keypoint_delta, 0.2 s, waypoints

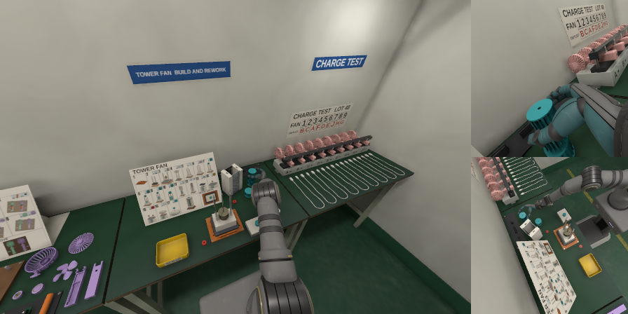R 112 684 738, -74 31 60, 63 -2 78, 66, tips 13 0 105, 20 78 105, 5 78 105. Base. Camera 776, 0 60 80, 100 0 0

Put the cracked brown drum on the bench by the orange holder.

R511489491503499503497499496t500502500i500499500m500498500 B500500500
